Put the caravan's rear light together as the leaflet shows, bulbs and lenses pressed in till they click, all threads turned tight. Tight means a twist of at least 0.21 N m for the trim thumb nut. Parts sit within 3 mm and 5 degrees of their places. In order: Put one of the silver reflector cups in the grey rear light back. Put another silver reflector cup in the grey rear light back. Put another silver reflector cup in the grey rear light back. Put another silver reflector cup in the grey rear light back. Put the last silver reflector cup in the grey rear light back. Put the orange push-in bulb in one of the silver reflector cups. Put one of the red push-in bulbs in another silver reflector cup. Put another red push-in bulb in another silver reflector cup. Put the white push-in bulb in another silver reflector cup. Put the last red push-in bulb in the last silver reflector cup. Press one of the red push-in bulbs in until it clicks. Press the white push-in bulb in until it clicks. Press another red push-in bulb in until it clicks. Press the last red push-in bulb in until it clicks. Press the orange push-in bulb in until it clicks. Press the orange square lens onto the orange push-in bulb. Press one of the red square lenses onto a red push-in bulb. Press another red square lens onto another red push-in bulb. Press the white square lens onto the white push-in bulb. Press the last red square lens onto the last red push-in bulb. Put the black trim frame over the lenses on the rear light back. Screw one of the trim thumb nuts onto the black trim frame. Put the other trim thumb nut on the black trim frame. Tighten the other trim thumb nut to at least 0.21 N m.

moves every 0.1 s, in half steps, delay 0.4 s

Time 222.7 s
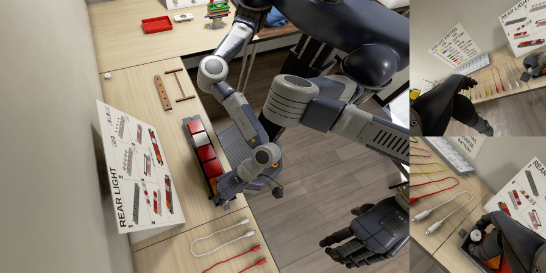C560 R526685297500600499414499448032t516525624i525573626m507571625r490540566l479539560e511617377 L582623264500600500579500561096t515512623i521394624m504394625r487393622l472396602e549583325

R534498507t506506499
R508498538t502502500e473494512
R478498551e450492525
R463500533t499499500m499494499
R466500500
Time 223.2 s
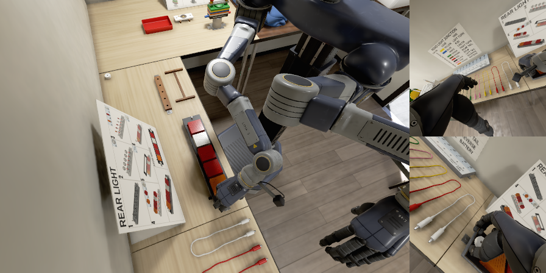C560 R527685291500600500414500448031t514523625i524569625m506569626r490540566l479539560e516618375 L583623265500600500579500561096t515512623i521394624m504394625r487393622l472396602e549583325

R493498469m500499500
R522498456
R536498476t503504500
R533498509t504505500
R508498540t501502500e474494510
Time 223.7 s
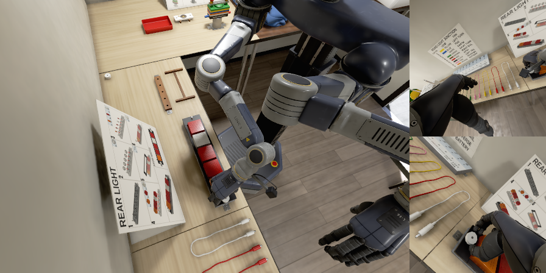C560 R523685295500600500414500449032t514522624i524569625m506569625r490540566l479539560e509618378 L582623265500600500579500561096t515512623i521394624m504394625r487393622l472396602e548583325

R478498551
R464500530t499500500
R464500500m499494498
R493498469m500498500
R522498456m500500501
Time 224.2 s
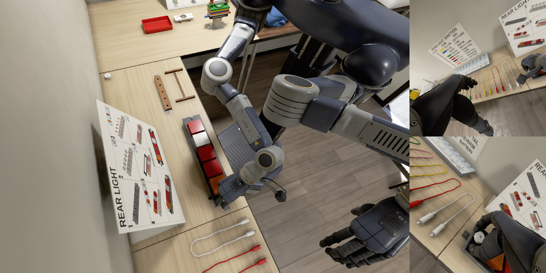C560 R529685293499600500414499448032t516525624i524569625m507574626r490540566l479539560e514618375 L583623264500600500579500561096t515512623i521394624m504394625r487393622l472396602e549583325

R538498475t505504500m500501501
R536500504t505506500m500501500
R523498515t502502500e503494497
hold
Rt499499500m500497499
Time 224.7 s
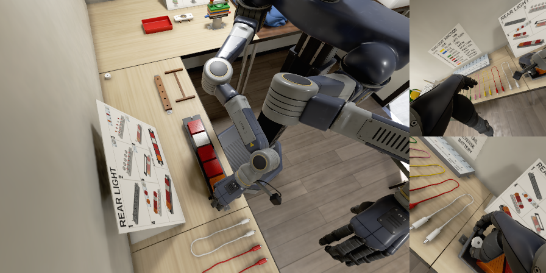C560 R526685291500600500414500448032t513522625i524569625m506569626r490540566l479539560e515618375 L582623265500600500579500561096t515512623i521394624m504394625r487393622l472396602e549583325

Rm500495499
R498500505
R482500515t500499500m499495498
R470500524500496500500m499495498
R472500521500470500500
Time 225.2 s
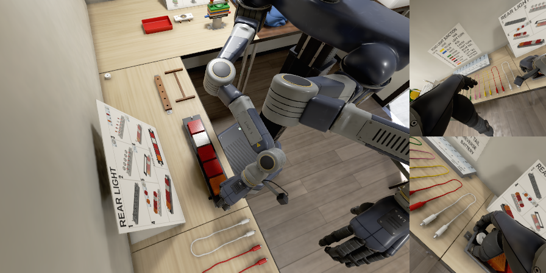C560 R530685292500600500414500449031t515525625i524569625m507573626r490540566l479539560e516618374 L582623265500600500579500561096t515512623i521394624m504394625r487393622l472396602e549583325

R491500510500440500500t500505500i500497501m500499500e437496538
R498498505500426500500t500506500i500491501m500502501e440494539
R501498502500430500500i500495500
R501498502500456500500t500501499m500499500
Rt500514496i499492497m500493498r500501498l500500499
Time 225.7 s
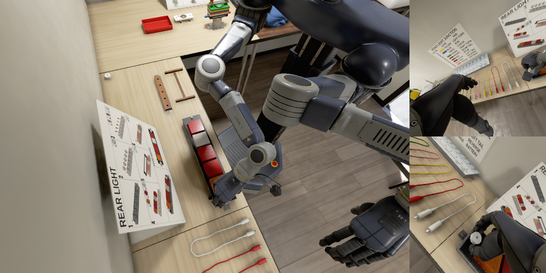C560 R526685295500600500424500435029t515524625i524569625m506568624r490540566l479539560e509618378 L582623265500600500579500561096t515512623i521394624m504394625r487393622l472396602e549583325

Rt501526490i498486495m500487495r500500497l500500497
R499498503499504498500t502534485i497481493m499485494r500500497l501500497
R499498503499520498500t503533486m499487495r500500497
R499498503498536501500t503530488i498482494m499489496r500500497l501501497
R498498501499544503500t504524491i498485495m500491497r500500497e535498472
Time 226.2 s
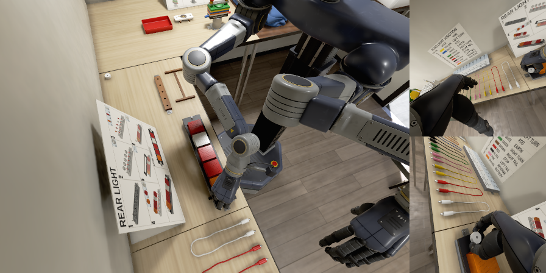C560 R526685295499600500456500410021t516529624i524565626m506566624r490540565l479539559e498617386 L582623264500600500579500561096t515512623i521394624m504394625r487393622l472396602e549583325

R497498503500548500500t506528489i497484495m500489496r500500497l500500498
R497498503500548500500t508532487i497483494m500487495r500501497l500500498
R497498503500548500500t510533486m499486494l500500498
R497498503500548500500r500501498l500501498e547498472
R495498504501548502500t512533486i496484494r500501498
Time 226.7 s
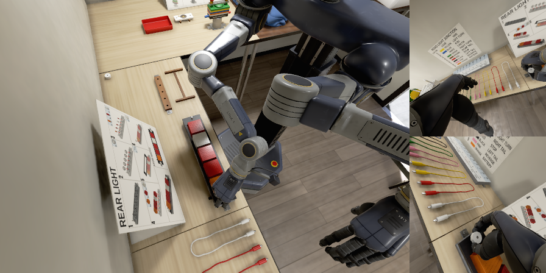C560 R526685295500600500434500425019t511530624i524564625m506565624r490540560l479540554e503618382 L583623265500600500579500561096t515512623i521394624m504394625r487393622l472396602e549583325

R496498506501548502500t512533485m499485493l500501499
R496498508500544500500
R495498508502528499500t512533486m499484493r499501499l500501499
hold
hold
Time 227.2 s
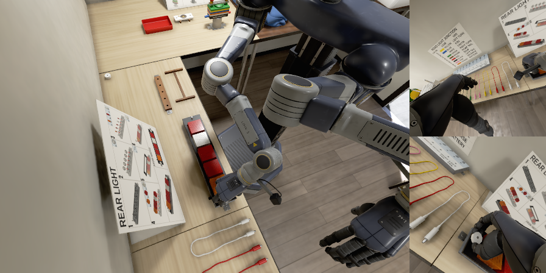C560 R526685294500600500408500460018t511531624i525561625m506566625r490541557l478541552e514618375 L583623264500600500579500561096t515512623i521394624m504394625r487393622l472396602e549583325

R495498508500492500500t510525490i497489496m499487495r500501500
R495498508501482502500t503509498i499496499m500496499r501500500
R495498508501486502500t499499500i500501500m500501500r500499500
R496498508500488500500t499498500i500502500m500502500r500499500
R496498506500458500500t499498500i500503500m500504500e453492522
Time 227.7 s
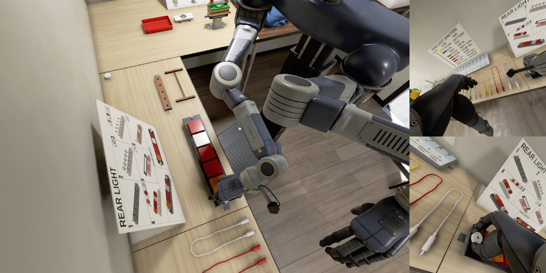C560 R526685294500600500403500475018t512531624i525561625m506567625r490542556l478542551e521619372 L583623264500600500579500561096t515512623i521394624m504394625r487393622l472396602e548583325

R497500503502418499500t502502500i498499500m500497501r500499510l501497509
R500500504502398499500t502502500e412492551
R501498504500402500500i499499500
R503498503498438501500m500494500
Rt500513497i499491498m500494498r500500499l500501499
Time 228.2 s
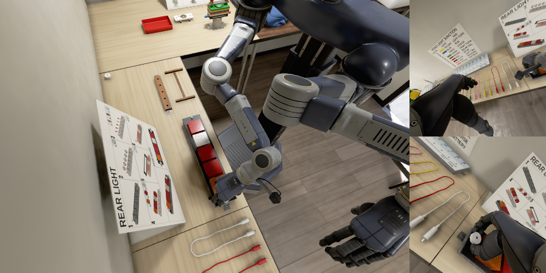C560 R526685295500600500415500448026t513526624i525565626m506569625r490541556l478541551e513618376 L582623265500600500579500561096t515512623i521394624m504394625r487393622l472396602e548583325

R503498503499494498500t499526491i498485495m499489495r500500497l500500498
R504498505499500498500t501536485i497481493m499485492l501500497
R501498504499518498500r500500497l501501497
R501498504500536500500i497481493m500485493r500500497l501501497e525498480
R501498504500544500500r500500497
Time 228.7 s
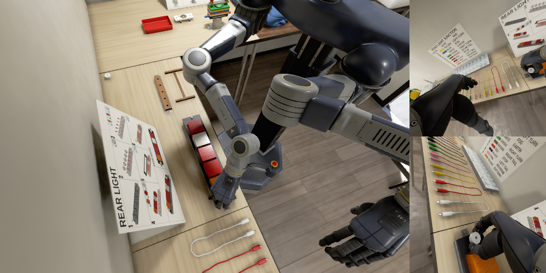C560 R525685295499600500455500411022t517527625i524565626m506563626r490541566l479539559e498617386 L582623265500600500579500561096t515512623i521394624m504394625r487393622l472396602e549583325

R500498504500546500500m500484492r500500497l500500498
R500498504500546500500
R498498505501546502500t510533486m499482492r500501497l500500498e543502473
R498498505501548502500
R498498507500544500500t514532487m499483492l500501498
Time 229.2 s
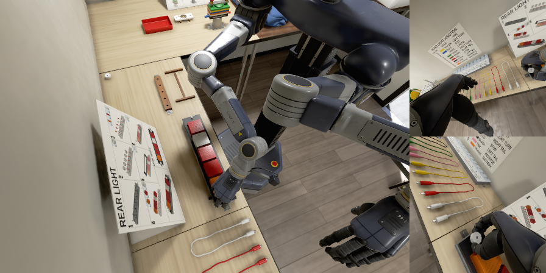C560 R526685295500600500434500425018t511530624i525563625m506564625r490541560l479540554e502618382 L583623264500600500579500561096t515512623i521394624m504394625r487393622l472396602e549583325

R498498507500528500500
Rt517530488i496485494m500484493r499501499l500501499
Rt517529489m500485493l500501499
Rt518528489r500501499
R500498504502500499500t514521493i497489496m499489495
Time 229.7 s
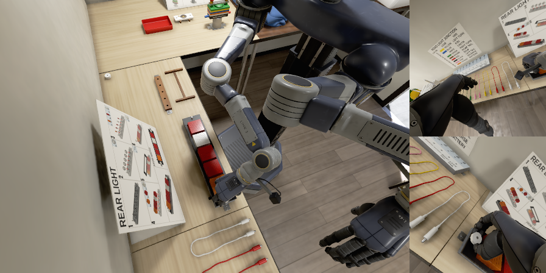C560 R526685294500600499410499457016t506531623i525561625m506564625r490541557l479540552e513619376 L583623264500600500579500561096t515512623i521394624m504394625r487393622l472396602e549583325

R500498504502490499500t504508499i499496499m499496499
R500498504500482500500t499500500i500501500m499501500r500499501l500499501e483490506
R500498504500486500500t499498500i500502500m500502500
R500498504500490500500t500497500i500503500m500503500
R501498504500466500500t500496500i500503500m500504500
R501498502500436500500t509505501i499499500m500495500r500499509l501498508
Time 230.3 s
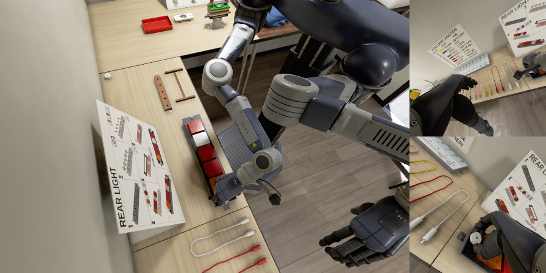C560 R526685295500600500409500458017t507531623i525562625m507564625r490542556l478542550e514619376 L582623265500600500579500561096t515512623i521394624m504394625r487393622l472396602e549583325

R499498503500422500500i499499500m500495500
R500498504500426500500i499499500m500495500e445500542
R501498504499454498500t502509498i499495499m500498499
Rt499521492i498488496m500492496r500500498l500501498
Rt498531487i497482494m500487493r500500497l501500497
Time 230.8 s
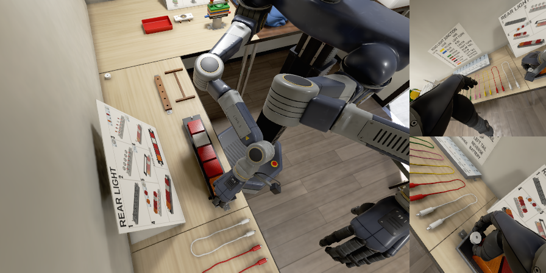C560 R526685295500600500428500431024t509527624i525566626m506567625r490541559l478540553e505618380 L583623265500600500579500561096t515512623i521394624m504394625r487393622l472396602e549583325

R503500501500504500500t499535484i497481493m500485492r500500497l501501497
R503498501500518500500t499535484r500500497l501501497
R503498501498536501500m500486493r500500497
R503498501498544501500t500534485r500500497l500500498e532496476
R500498500500546500500m499484493r500500497l500500498
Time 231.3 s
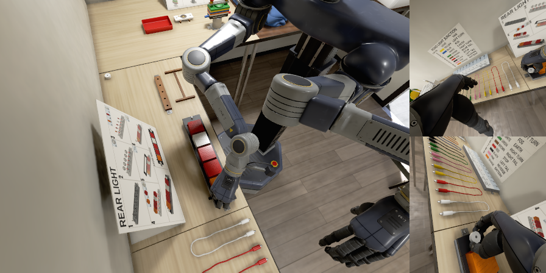C560 R525685295500600500456500410019t517530625i524566625m506563625r490540564l479539558e498618386 L582623265500600500579500561096t515512623i521394624m504394625r487393622l472396602e549583325

R498498501500546500500
R497498503500546500500t506530487i497485495m499484493r500501497l500501498
R498498505500546500500t508529488
R498498505500544500500t511532486i497485495m499482492
R498496507501528502500r499501499l500501499
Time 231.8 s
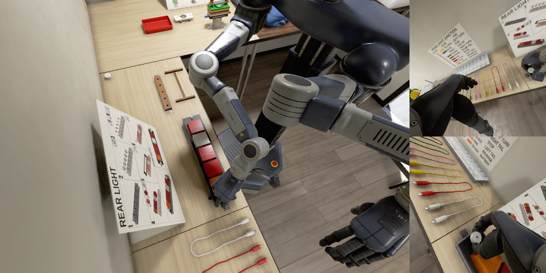C560 R526685295500600500430500428018t509531624i525564625m507565625r490540559l479540554e505617381 L583623265500600500579500561096t515512623i521394624m504394625r487393622l472396602e549583325

Rt514531487i497487495
Rt515530488i497488496r499502499
Rt516529489m498483493
Rt512522493i497491497m499487495r500501500
R498496505500490500500t504508498i499497499m500495498r500499500e488492507
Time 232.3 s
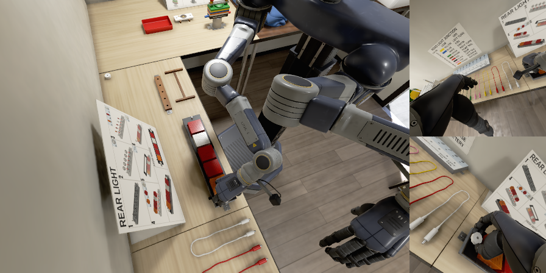C560 R526686294500600500409500459015t503533623i525561625m507565625r490542556l478541551e515619375 L583623264500600500579500561096t515512623i521394624m504394625r487393622l472396602e549583325

R498498505500480500500t499499500i500501500m500501500e478492510
R498498507502486499500t499499500i500502500m500502500
R500498504502490499500t499498500i500503500m500503500
R501498502500466500500t499497499i500503499m500505500
R501498502500436500500t512503501i498500500m499495500r500498510l501497509
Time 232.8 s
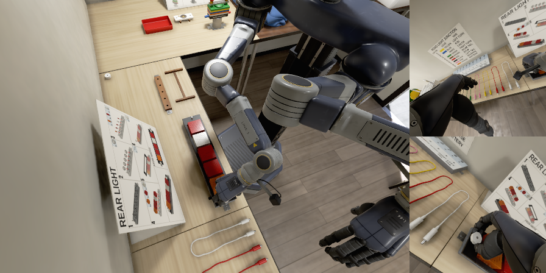C560 R526685294500600499410499456016t504532623i525562625m507565625r490543556l478542551e514619376 L582623265500600500579500561096t515512623i521394624m504394625r487393622l472396602e548583325

R500498504500422500500i498501500m499495500e435494543
R500498504499426498500t509500501i499502501m499495500
R501498502499454498500t503507499i499498500m500498499
Rt499520493i499490497m500492496r500501498l500501498
Rt498532487i498484495m500486494r500500497l501500497
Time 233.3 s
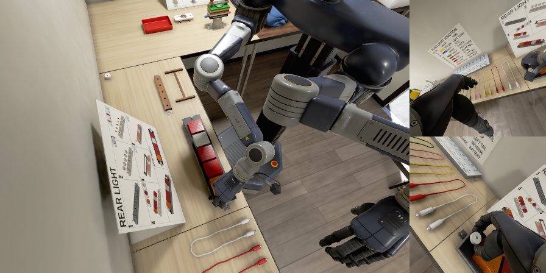C560 R526685295500600500427500431023t506529623i525566625m507568625r490541558l479540553e506618380 L583623265500600500579500561096t515512623i521394624m504394625r487393622l472396602e549583325

R501498502498500501500t499535484i498484495m500484493r500500497l501500497
R501498502r500500497l501500497
R501498502500502500500t498534485r500500497
R502498499500518500500m499484493r500500497l500500498
R502498499500536500500t497534485r500501497l500500498
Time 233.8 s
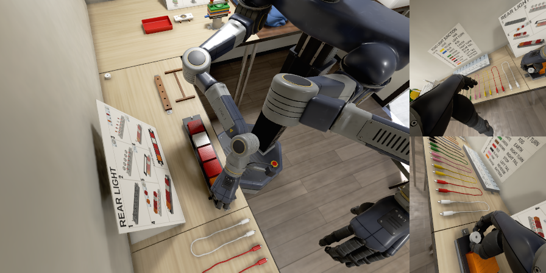C560 R526685295500600501456500410019t516530624i524565625m506564625r490540564l479539558e498618386 L582623265500600500579500561096t515512623i521394624m504394625r487393622l472396602e549583325

R501498502498544501500e528498479
R499498503498542501500r500501498l500501498
R497498503500526500500
hold
Rt506532486i497488496m500482492r500501498l500501499
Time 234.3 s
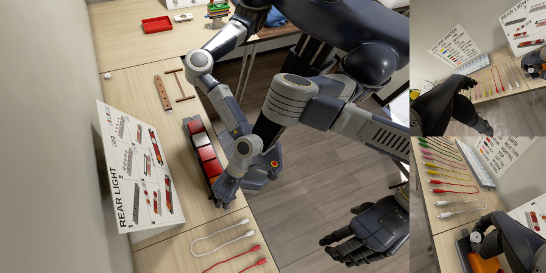C560 R526685295500600500447500415018t513531624i524565625m506564625r490540560l479539554e501618384 L582623265500600500579500561096t515512623i521394624m504394625r487393622l472396602e549583325

hold
R497498503500498500500t505525491i498491497m499486494r500501499
R497498503500486500500t501509497i499497499m499495498r500500501
R497498503500476500500t500499500i500501500m499501500r500499501l500499501
R497498503500482500500t499499500i500502500m500502500
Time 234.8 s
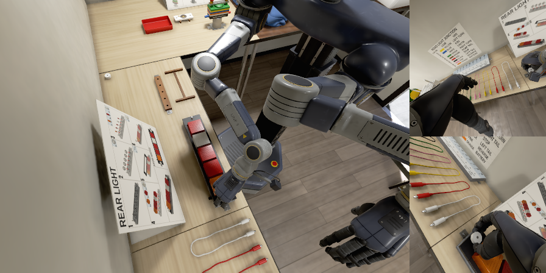C560 R526685295500600500429500430017t507532623i525563625m506565625r490541557l478540552e505618381 L583623265500600500579500561096t515512623i521394624m504394625r487393622l472396602e549583325

R498498505t498498500i500503500m500503500
Rt498498499i500504500m500505500
Rt502494500i499506500r500499504l501500502
Rt506500501i499497501m501495500r500499509l501499508
Rt505499501i499494501m501490500l501499507
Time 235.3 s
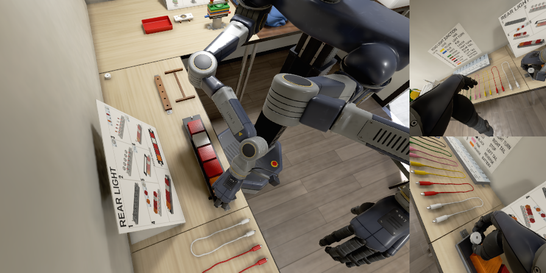C560 R526685295500600500436500423022t509529624i525565625m506566625r490541557l478540552e502618383 L582623265500600500579500561096t515512623i521394624m504394625r487393622l472396602e549583325

Rt504504500i499499500m500499500
Rt502517496i499495498m499496498r500501499l500500499
Rt503529490i498488496m499490495r500500497l500500497
Rt504534485i498483494m499485493l501500497
Rr500500497l501501497
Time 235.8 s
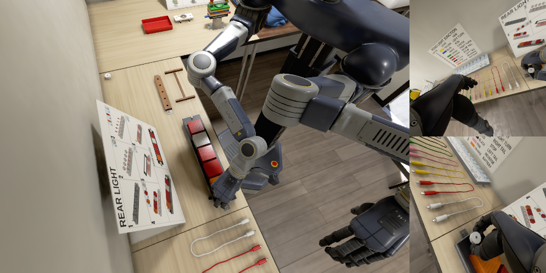C560 R526685295500600500437500422024t514527625i524567626m507566626r490540565l479539559e502618383 L582623265500600500579500561096t515512623i521394624m504394625r487393622l472396602e549583325

Rt505532486i498482494m500486494r500500497
Ri497482494r500500497l500500498
Rt505532486r500500497l500500498
Rl500500498
Rr500501497l500501498
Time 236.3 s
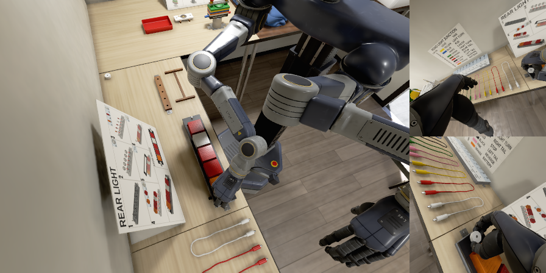C560 R526685295500600500437500422018t514532624i524566625m505564624r490540563l479539556e502618383 L582623265500600500579500561096t515512623i521394624m504394625r487393622l472396602e549583325

hold
R498498501500506500500
R495498504500512500500r499501499l500501499e508496493
R493498505500516500500
R493498505501516502500
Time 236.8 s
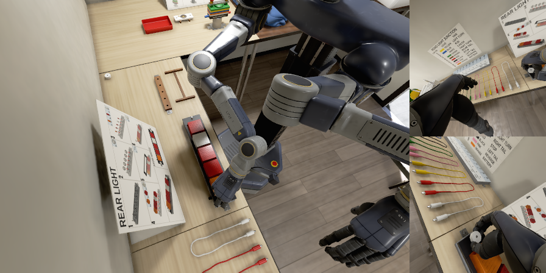C560 R526685295500600500437500422019t514531624i523566625m506564624r491540559l479540553e502618383 L582623265500600500579500561096t515512623i521394624m504394625r487393622l472396602e549583325

Rr500502499
hold
hold
R496500501t503517494i499491497m500493497r500499500
R500500500t499500500i500499500m500499500
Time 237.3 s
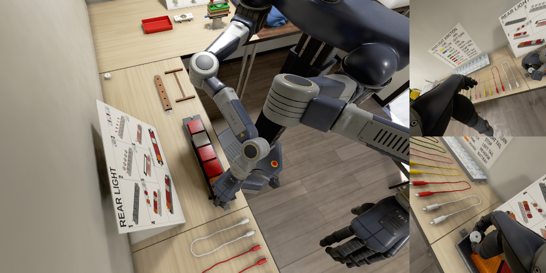C560 R526685295500600500430500429018t513532624i524566625m506564624r490542557l478541551e504618381 L583623264500600500579500561096t515512623i521394624m504394625r487393622l472396602e549583325

R500500500500502500500t500499500i500502500m500502500
Rt500498500i500503500m500503500
Rt501498500i500504500m500504500
Rt501494500i500504500m500505500r500499502l500499501
Rt502494500i500502500m500503500r500497503l501497503
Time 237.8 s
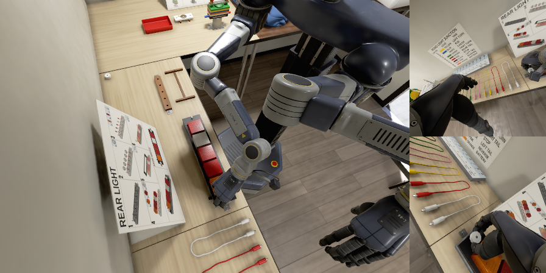C560 R526685295500600500429500429020t513530624i524566625m506564624r490542556l478541551e505618381 L582623265500600500579500561096t515512623i521394624m504394625r487393622l472396602e549583325

Rt503494500r500499506l500498505
Rt503496500m500501501
Rt502497500r500499503l500500502
R501496504r500500504l500501503
R501478502t500500501
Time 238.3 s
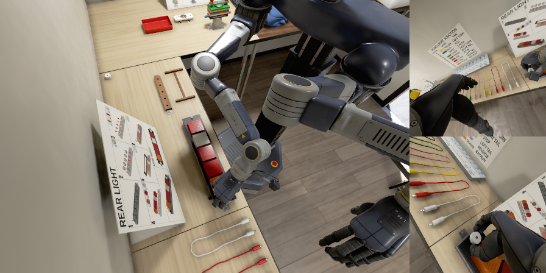C560 R526686295500600500429500430032t514523624i524571625m506570624r490540559l479539553e505618381 L582623265500600500579500561096t515512623i521394624m504394625r487393622l472396602e549583325

R499452503t499502500r500500502l501500502
R496426508t499502500r500500501l501500501e488460502
R489410517e477450513
R473408531l500500501e462452525
R460416547500502500500e451456541
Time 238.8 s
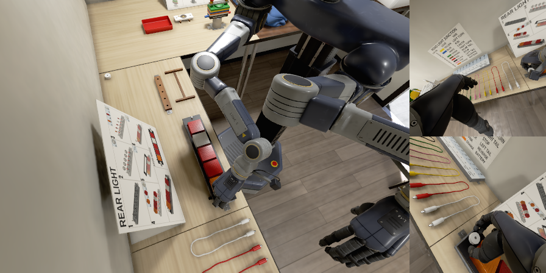C560 R526684295500600500429500430036t516520624i524571625m506571625r490540565l478540558e505617381 L582623265500600500579500561096t515512623i521394624m504394625r487393622l472396602e549583325

R447436560500506500500e448464549
R441454566500512500500
R438472570498522501500
R437484572497530499500e457490556
R432492576497528499500e457492563
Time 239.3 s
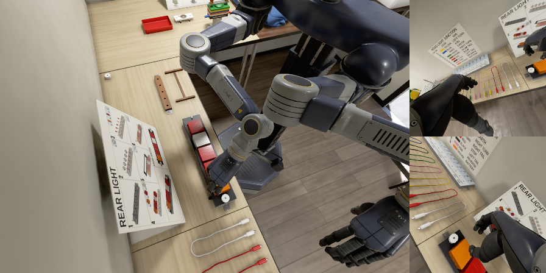C560 R519660302500600500428500431034t515522624i524571625m506571625r490540566l479539560e496605386 L582623265500600500579500561096t515512623i521394624m504394625r487393622l472396602e549583325

R427496580500524500500e456496572
R426498583500520500500e461498574
R428500582500520500500e465496579
R428500582500520500500e470502579
R428498582498520501500e475504582
